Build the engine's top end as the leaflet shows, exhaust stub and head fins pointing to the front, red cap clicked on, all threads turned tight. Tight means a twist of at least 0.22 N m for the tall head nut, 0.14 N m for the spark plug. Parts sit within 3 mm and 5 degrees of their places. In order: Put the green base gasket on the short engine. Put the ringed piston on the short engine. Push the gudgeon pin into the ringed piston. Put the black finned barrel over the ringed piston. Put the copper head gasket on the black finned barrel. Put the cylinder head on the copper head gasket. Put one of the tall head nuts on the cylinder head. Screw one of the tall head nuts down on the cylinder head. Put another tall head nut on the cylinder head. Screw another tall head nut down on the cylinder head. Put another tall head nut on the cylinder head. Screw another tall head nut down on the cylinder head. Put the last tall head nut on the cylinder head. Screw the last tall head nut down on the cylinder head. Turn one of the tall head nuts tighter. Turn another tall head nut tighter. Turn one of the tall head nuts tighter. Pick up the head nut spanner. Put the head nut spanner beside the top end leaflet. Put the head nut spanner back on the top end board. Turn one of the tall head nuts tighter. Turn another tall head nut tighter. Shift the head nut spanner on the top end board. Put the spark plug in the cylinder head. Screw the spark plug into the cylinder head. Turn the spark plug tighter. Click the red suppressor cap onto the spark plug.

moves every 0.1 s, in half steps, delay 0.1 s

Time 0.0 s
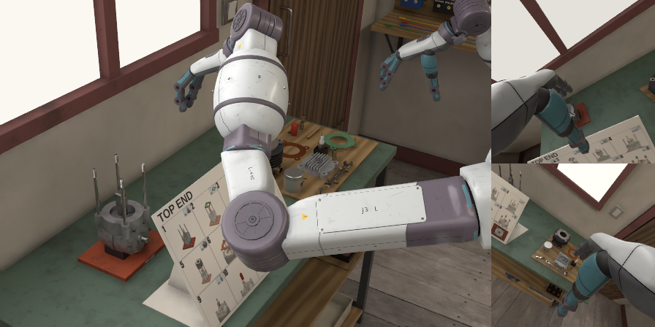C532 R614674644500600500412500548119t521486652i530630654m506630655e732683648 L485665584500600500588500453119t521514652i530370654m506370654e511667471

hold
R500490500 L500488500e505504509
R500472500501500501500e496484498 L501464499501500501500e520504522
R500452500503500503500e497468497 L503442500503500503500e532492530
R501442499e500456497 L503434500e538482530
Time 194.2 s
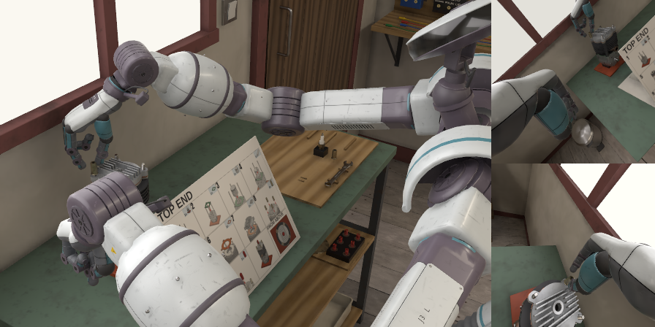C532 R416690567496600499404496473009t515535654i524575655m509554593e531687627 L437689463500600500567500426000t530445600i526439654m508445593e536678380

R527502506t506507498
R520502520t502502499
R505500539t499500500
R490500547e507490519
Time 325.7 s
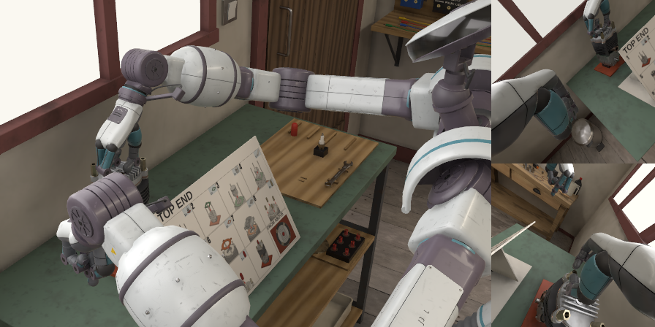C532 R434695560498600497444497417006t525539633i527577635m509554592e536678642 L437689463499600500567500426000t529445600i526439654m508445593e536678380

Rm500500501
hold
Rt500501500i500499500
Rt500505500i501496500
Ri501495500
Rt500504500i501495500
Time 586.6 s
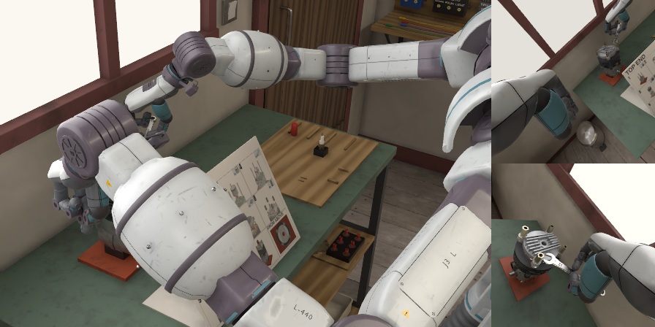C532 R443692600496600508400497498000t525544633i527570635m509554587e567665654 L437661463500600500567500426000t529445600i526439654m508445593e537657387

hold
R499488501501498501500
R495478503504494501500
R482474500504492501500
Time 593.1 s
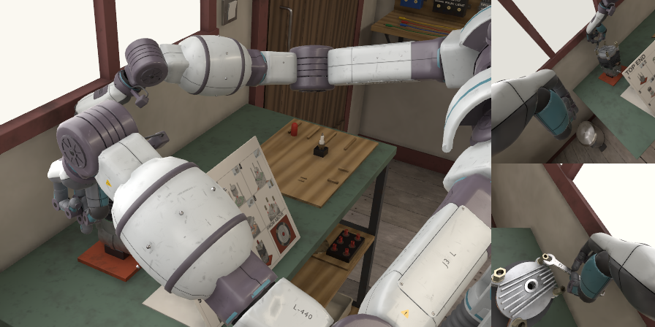C532 R416691590494599515400495497000t524545634i527570636m509556580e547658632 L437661463500600500567500426000t529445600i526439654m508445593e537657387

R507500498500508500500
R510500498500512500500
R508500497500510500500i502488493m500500499
R505500497
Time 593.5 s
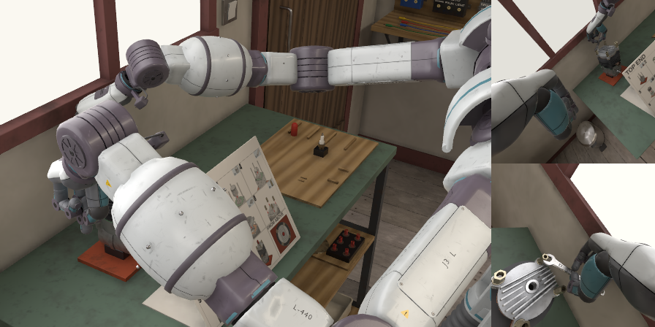C532 R417691590495599515400494502000t524545634i527570636m509556580e547659632 L437661463500600500567500426000t529445600i526439654m508445593e537657387

hold
hold
R499500499501494499500
R497500500501490499500
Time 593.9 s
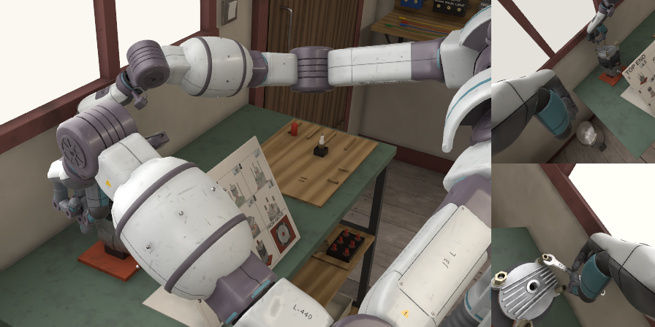C532 R418691590495599515400494504000t524545634i527570636m509556579e547659632 L437661463500600500567500426000t529445600i526439654m508445593e537657387

R497500500
hold
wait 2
R499498501
R499498504
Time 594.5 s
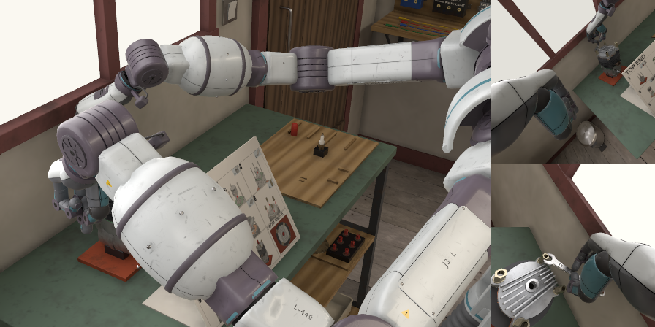C532 R417691590495599515400495500000t524545634i527570636m509556579e547659632 L437661463500600500567500426000t529445600i526439654m508445593e537657387

R499498507t501511494i502489494
R498498509
R498498511
R499498510t501510494i502490494
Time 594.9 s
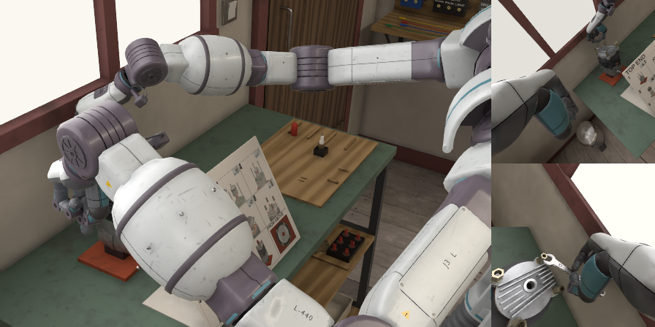C532 R417691591495599516400495500000t524545634i527570636m509556579e547658632 L437661462500600500567500426000t529445600i526439654m508445593e537657387

R498498509
R497498506
R499498504
Rt501509495i502491495
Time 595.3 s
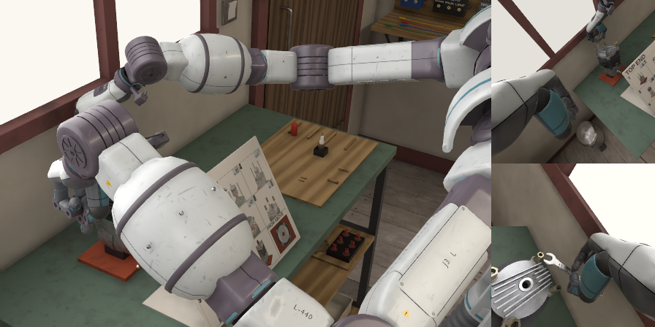C532 R416690592495599516400495500000t524545634i527569636m509556579e547658632 L437661463500600500567500426000t529445600i526439654m508445593e537657387

Rt501506497i501494497m500500501
Rt501505497i501496498m500499503
Rm500499505
hold
R500498500m500500504
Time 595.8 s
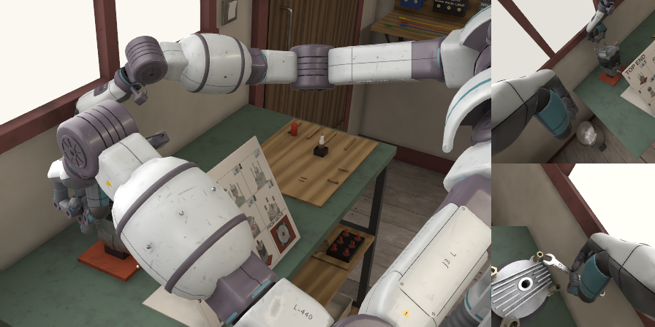C532 R416690593495599516400495500000t524545634i527569636m509555582e547658633 L437661463500600500567500426000t529445600i526439654m508445593e537657387

R500488500
R504478501503500500500
R517478493503502500500
R533488484501502499500
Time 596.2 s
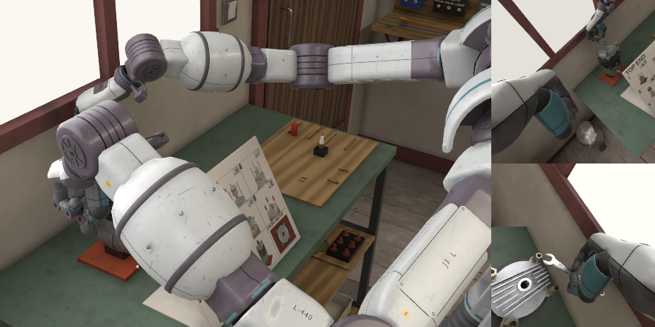C532 R416688593495599516400495500000t524545634i527569636m509555586e547657633 L437661463500600500567500426000t529445600i526439654m508445593e537657387

R543496476501502499500e512504519
R544496475
R545496473503500497500
R545500473503500497500
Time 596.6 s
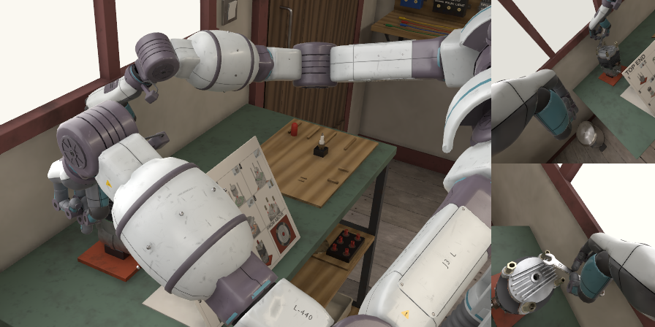C532 R424686589495598518400495501000t524545634i527569636m509555586e550658637 L437661463500600500567500426000t529445600i526439654m508445593e537657387

R542500474503502497500
R538504478
R524512482
R511518491
